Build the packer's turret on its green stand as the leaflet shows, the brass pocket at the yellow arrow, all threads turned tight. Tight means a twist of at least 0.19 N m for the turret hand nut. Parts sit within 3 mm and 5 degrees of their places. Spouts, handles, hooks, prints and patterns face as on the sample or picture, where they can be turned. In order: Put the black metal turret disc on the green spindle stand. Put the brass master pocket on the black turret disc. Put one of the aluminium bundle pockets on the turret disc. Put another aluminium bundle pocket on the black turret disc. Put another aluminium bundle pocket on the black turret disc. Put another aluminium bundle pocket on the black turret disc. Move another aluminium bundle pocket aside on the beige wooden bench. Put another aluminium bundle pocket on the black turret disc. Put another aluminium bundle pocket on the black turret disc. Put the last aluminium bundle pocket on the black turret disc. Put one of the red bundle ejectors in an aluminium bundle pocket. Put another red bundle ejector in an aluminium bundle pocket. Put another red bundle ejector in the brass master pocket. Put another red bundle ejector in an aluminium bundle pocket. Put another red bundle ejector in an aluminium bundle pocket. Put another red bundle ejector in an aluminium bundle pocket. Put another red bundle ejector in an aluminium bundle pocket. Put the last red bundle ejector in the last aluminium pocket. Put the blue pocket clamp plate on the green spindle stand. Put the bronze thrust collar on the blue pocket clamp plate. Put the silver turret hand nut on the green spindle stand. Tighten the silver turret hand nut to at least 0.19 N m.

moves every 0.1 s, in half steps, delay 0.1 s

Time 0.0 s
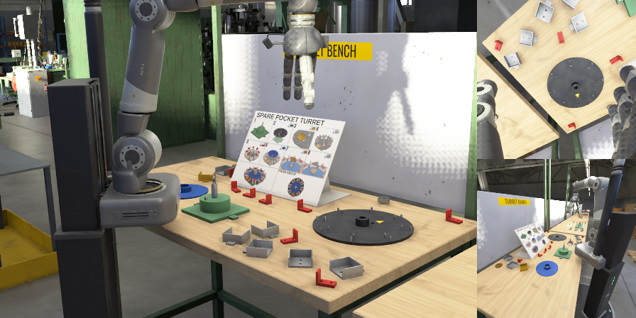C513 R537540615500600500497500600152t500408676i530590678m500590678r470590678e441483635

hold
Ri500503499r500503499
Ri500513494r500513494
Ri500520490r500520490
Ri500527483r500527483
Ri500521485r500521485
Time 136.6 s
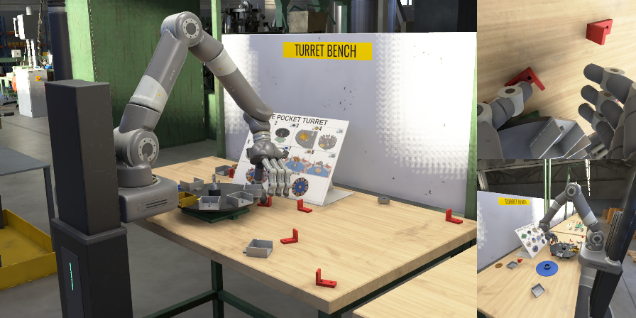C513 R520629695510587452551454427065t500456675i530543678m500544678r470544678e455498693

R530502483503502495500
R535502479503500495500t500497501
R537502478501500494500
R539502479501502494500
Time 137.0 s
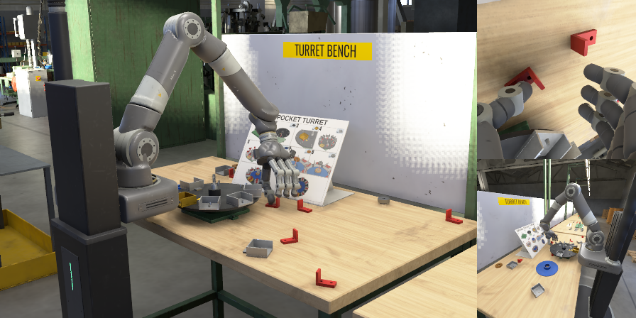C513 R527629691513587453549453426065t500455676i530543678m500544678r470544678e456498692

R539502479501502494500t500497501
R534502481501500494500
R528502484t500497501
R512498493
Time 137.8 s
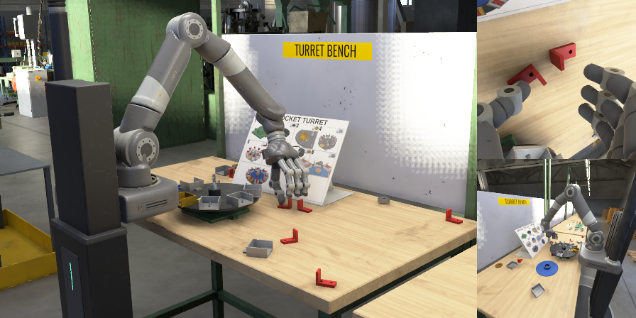C513 R534628688516587454546452425068t500453677i530543678m500544678r470544678e458499691

R461492552495504496500
R448490566488506492500t500501500
R439492575483510489500
R433494579478514485500
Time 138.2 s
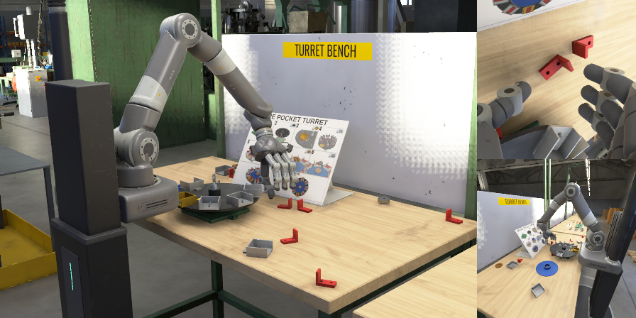C513 R524626701519584449541446426067t500454676i530543678m500544678r470544678e453499696

R430496575477514484500
R428492565477514484500
R429488550480512486500
R435484529483510489500
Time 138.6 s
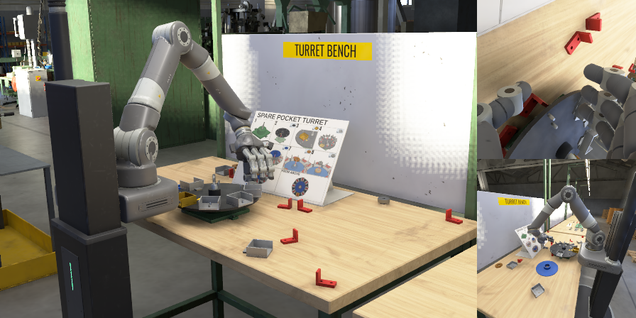C513 R509624716522572434526430433066t500454676i530543678m500544678r470544678e445504710

R446484510487508494500
R462496501491506496500
R476508499495504497500
hold
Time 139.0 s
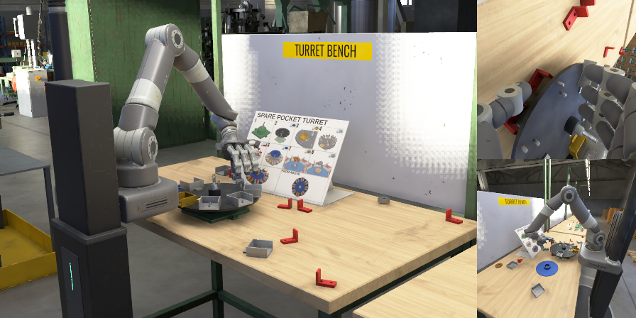C513 R498622718522565427519424438066t500454676i530543678m500544678r470544678e439506715

R498504499
hold
hold
R496504498495494497500
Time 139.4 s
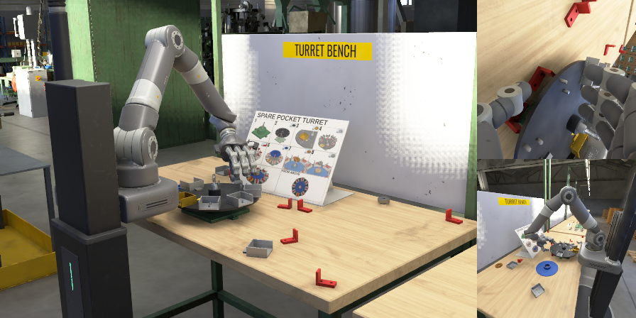C513 R497622718522564427518423439066t500454676i530543678m500544678r470544678e438507716

R495508496487488496500
R493510497485486495500
R494510495485488495500
R494508480483496494500
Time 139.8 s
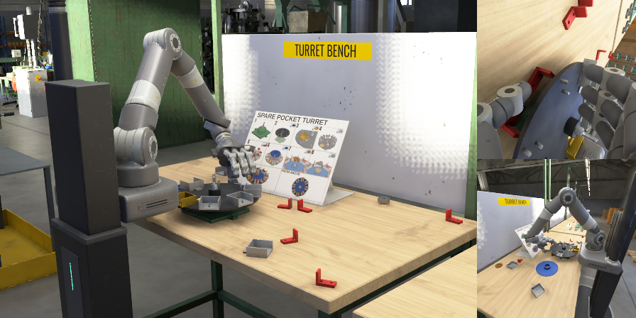C513 R496624717530557423521418447066t500454676i530543678m500544678r470544678e436510719

R497508465483502494500
R499506462485504495500
R500502469487504494500
R499502479491504496500
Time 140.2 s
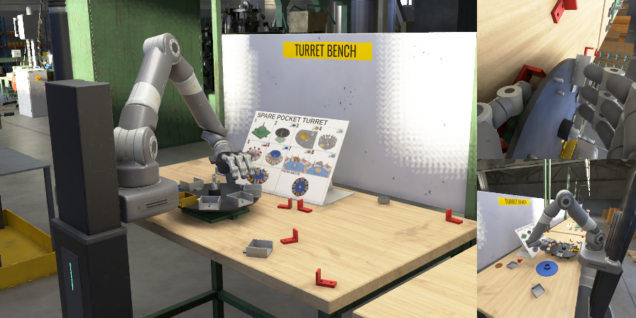C513 R496625710531546417516411457066t500454676i530543678m500544678r470544678e435514724

R499502488495502497500
R500504496
R499506497
hold
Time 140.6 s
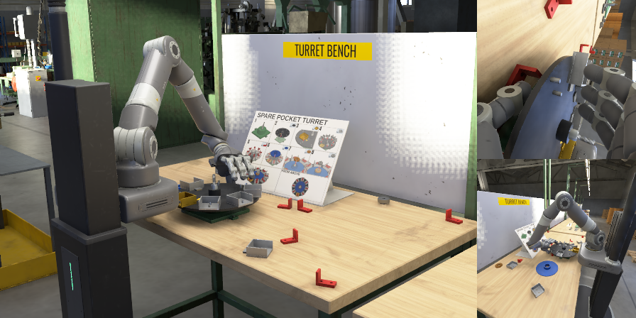C513 R496626708531542415514409460066t500455676i530543678m500544678r470544678e434516726

hold
R500502500t500498500
hold
Rt500497500
R501502503
R502502505502500501500t500496500
R500502509504498502500
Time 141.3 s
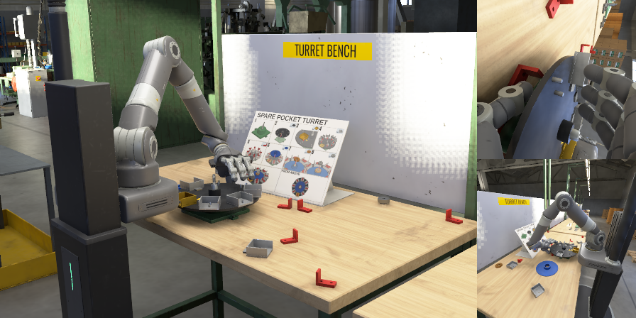C513 R496626708531542415514409460064t500456676i530543678m500544678r470544678e435516726

R501500512505498503500t500495500
R500500509t500494501
hold
Rt500494501
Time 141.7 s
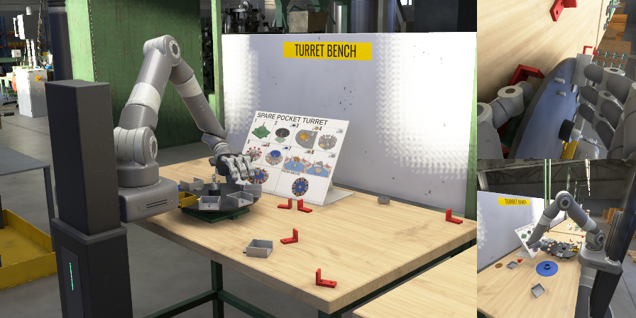C513 R496626710531545416516411458064t500456675i530543678m500544678r470544678e435515725

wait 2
Rt500494501
Rt500493501
R500502504502498501500
R501502512505498503500
R501504521509498504500t500492500
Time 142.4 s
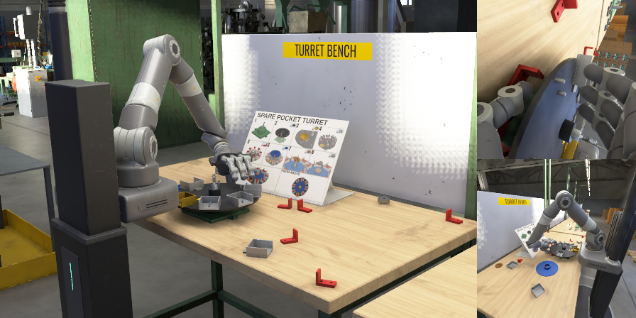C513 R496626711532546417517411457065t500456676i530543678m500544678r470544678e435515725

R501504530512496503500
R502504537515494505500
R501504538516494508500
R503504539516494508500t500491501
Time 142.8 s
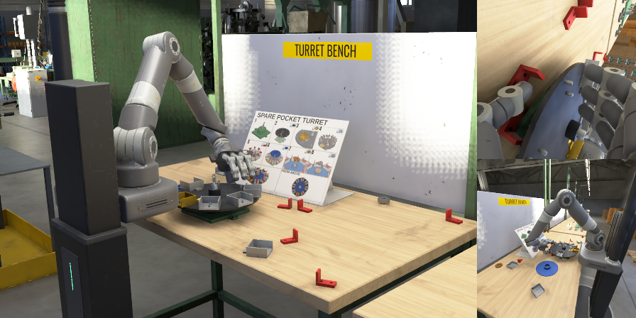C513 R496627717532555423521416449064t500456675i530543678m500544678r470544678e435513722

R502504541517494506500
R503504539515496505500t500490501
R503504535514496507500
R503506530513496506500t500490501
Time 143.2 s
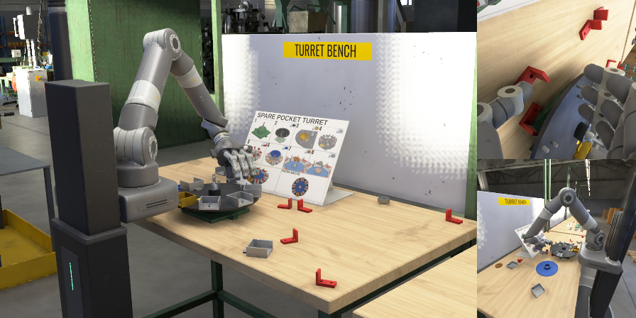C513 R497627726532564431527424441065t500456676i530543678m500544678r470544678e436510719

R502506523509496504500t500489501
R500504513505498503500
hold
R501504503t500488501
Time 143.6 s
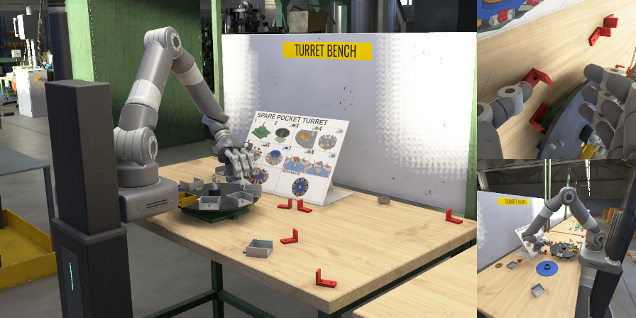C513 R497627730531569435530428438065t500456676i530543678m500544678r470544678e437508718

hold
hold
Rt500488501
hold
hold
Rt500487501
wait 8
Rt500488500
hold
hold
hold
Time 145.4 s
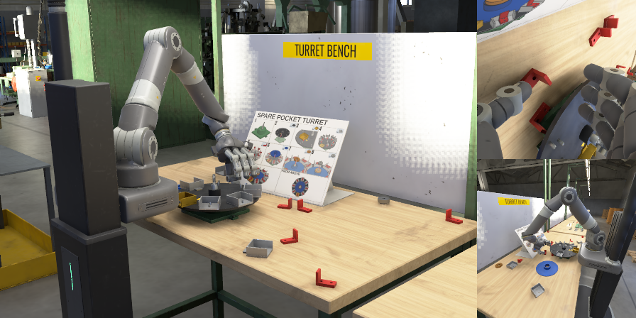C513 R497627730531570435530428437066t500454675i530543678m500544678r470544678e437508717

hold
Rt500489501
hold
hold
hold
hold
Rt500490501
hold
hold
hold
hold
Rt500491502
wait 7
R501502498t500490500
R499496497
R496492498496502498500t500491500
R491492500494504499500t500494500
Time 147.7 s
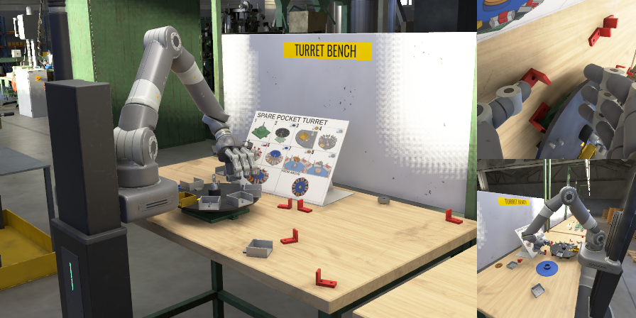C513 R497626730531570435530428437068t500452676i530543678m500544678r470544678e436508717

R481492498488510497500t500497500
R471490495483516494500t500499500
R465492494478520494500t500505500
R464496492477522493500t500506500
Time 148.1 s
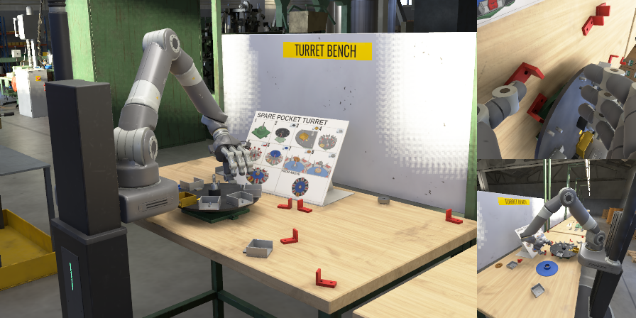C513 R493624729528564428524423441073t500447676i530543678m500544678r470544678e435511720

R465500485477524493500t500506500
R468502478477522493500
R480506473482518496500
R491508473488512497500
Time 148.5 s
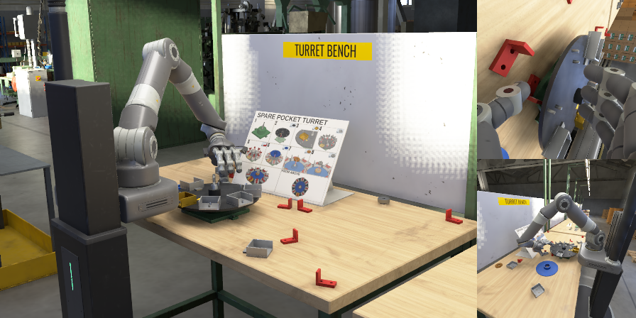C513 R485623725518549415511413452067t500453676i530543678m500544678r470544678e433519728

R496506476
R498504481498502499500e508498497
R499502475498506499500e514496494
R501504465497510501500
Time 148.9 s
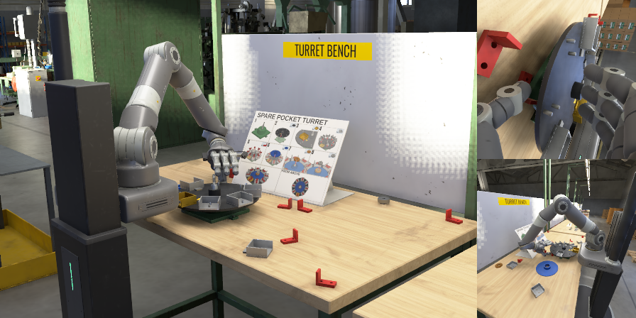C513 R483625720514544411506410457067t500454676i530543678m500544678r470544678e434521729

R501504470497510501500
R499502479
R498504490
R501506498
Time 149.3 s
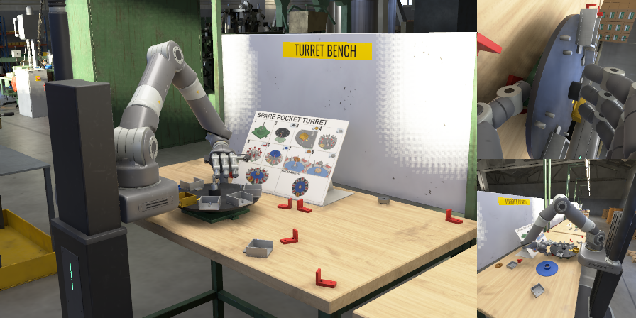C513 R483625714508542410504409458067t500454676i530543678m500544678r470544678e437520728

R502506501
hold
Rt500498500
hold
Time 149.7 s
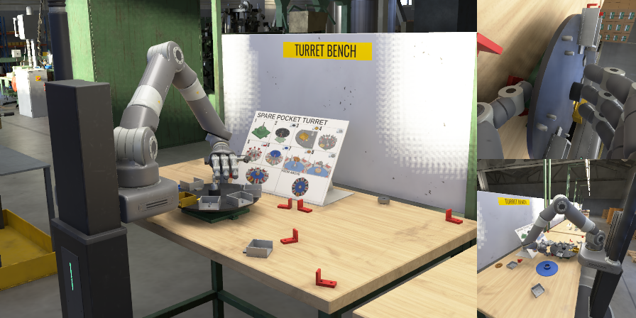C513 R483626714508542410504409458064t500456676i530543678m500544678r470544678e437520729

Rt500497500
Rt500496500
R499500502
R497502505
R497502512500496500500t500495500
R497502521502494501500
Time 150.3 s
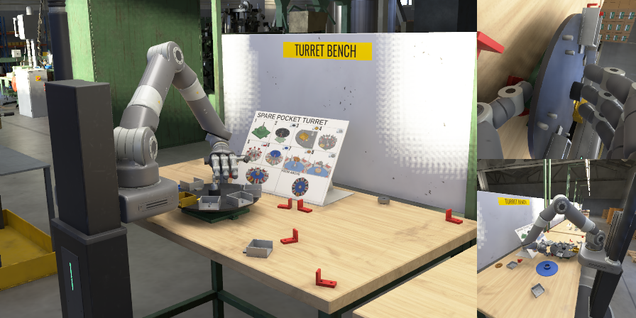C513 R483626715508542410504409458064t500456675i530543678m500544678r470544678e437521729

R495502529502492501500
R494502535502490501500t500494501
R491502542503486499500
R490502548504484500500
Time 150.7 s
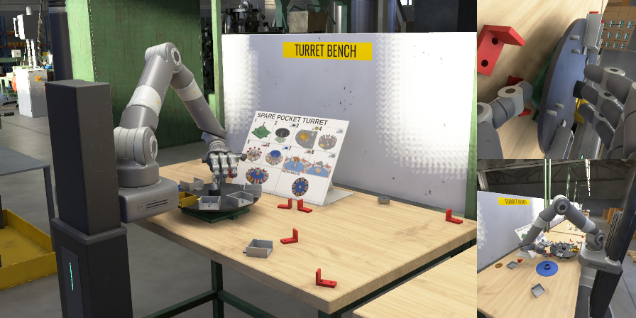C513 R482626721514544411507410457064t500456675i530543678m500544678r470544678e435521730

R490502553504484502500t500493501
R491502556504484502500
R490502557504482502500
R488502557504482502500t500492501
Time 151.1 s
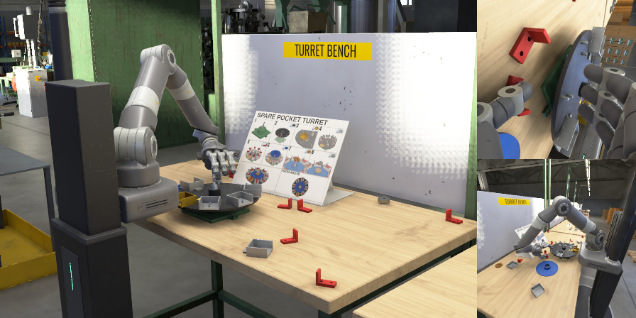C513 R481626733524546415513411456065t500456676i530543678m500544678r470544678e430523732

R488504557504482502500
R489504555504482502500
R491502551502484501500
R492502549502486501500t500491500
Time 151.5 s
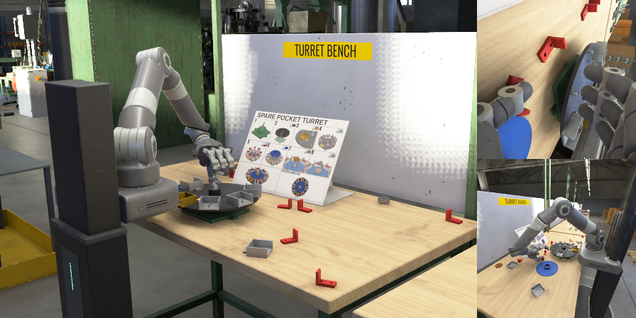C513 R478626744534549420519413456065t500456676i530543678m500544678r470544678e426525734

R494504539502488501500
R495504529502490501500
R497498516
R499492506t500491501
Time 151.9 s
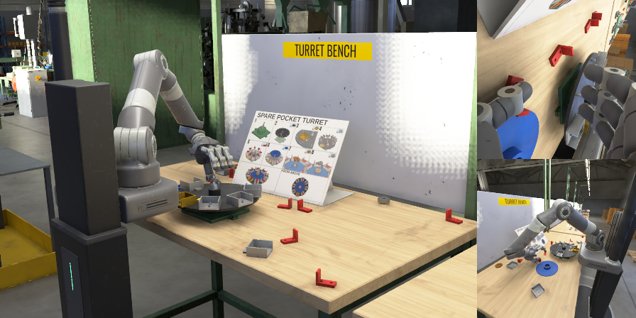C513 R477626752540550423523413456065t500455676i530543678m500544678r470544678e423527735

Rt500492501
R500498500
Rt500496500
Rt500497500
R500500500t500498500
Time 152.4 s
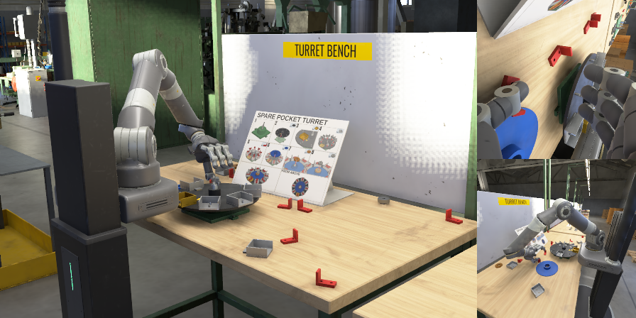C513 R477625752540550423524413456070t500450676i530543678m500544678r470544678e423527735

hold
Rt500499500
Rt500500499
Rt500501500
Rt500501500
R504494500t500503500
R505484498t500503500
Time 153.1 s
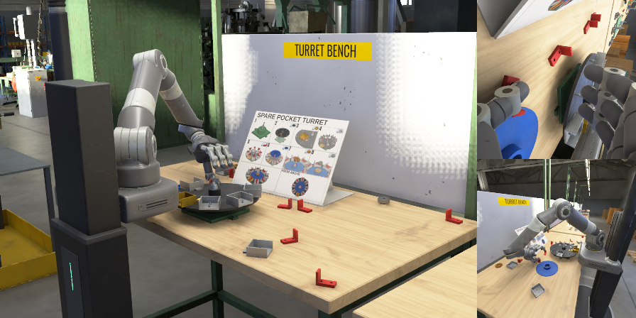C513 R477625752540550423524413456069t500451676i530543678m500544678r470544678e423527735

R504476500
R499466502502500501500
R496448509
R487442523507498503500
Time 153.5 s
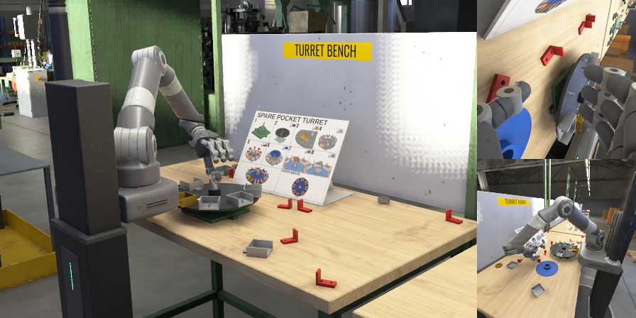C513 R478619753540550424524414456067t500453676i530543678m500544678r470544678e422524733

R473462551518496509500e502472479
R463484573526494515500
R466500579530494517500
R474508576532492517500
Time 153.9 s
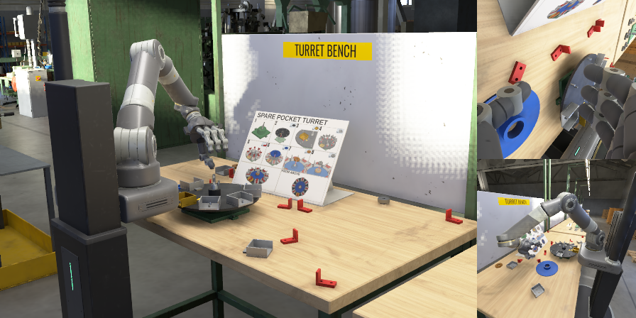C513 R472612765538564433532423445067t500454676i530543678m500544678r470544678e422518729

R485510573532492520500
R495510571534492521500
R504510571534492521500
R511510570533492523500
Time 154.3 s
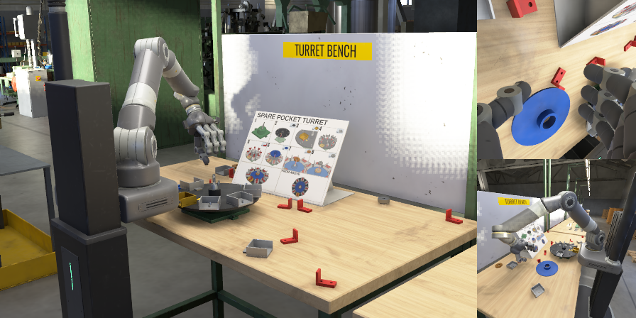C513 R469614782531583453546444431067t500454676i530543678m500544678r470544678e426516727

R521510572533494523500
R529512569532494522500
R534516568530492521500
R537522562528492520500
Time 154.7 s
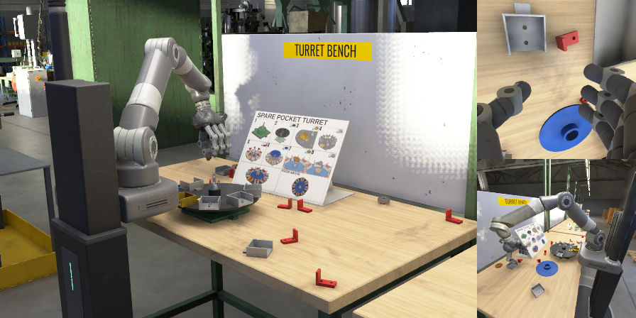C513 R473617798518595475556469424067t500454676i530543678m500544678r470544678e434516726

R534532550523496516500
R525538536518496513500
R513536520
R505528507505500503500
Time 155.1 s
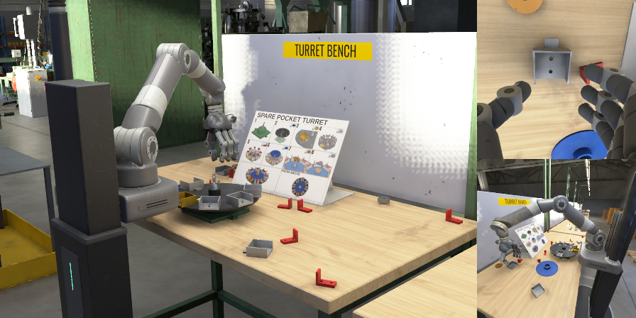C513 R478623808508599489562486423067t500454676i530543678m500544678r470544678e443521727

hold
hold
R500500500
hold
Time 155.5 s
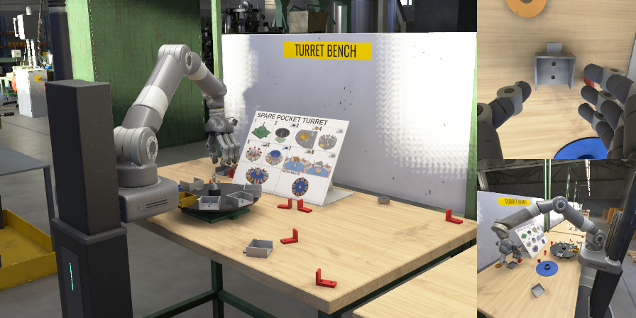C513 R479626808508599490562488422067t500454676i530543678m500544678r470544678e445522727

R500508500
R501528498
R501544498
R500540500
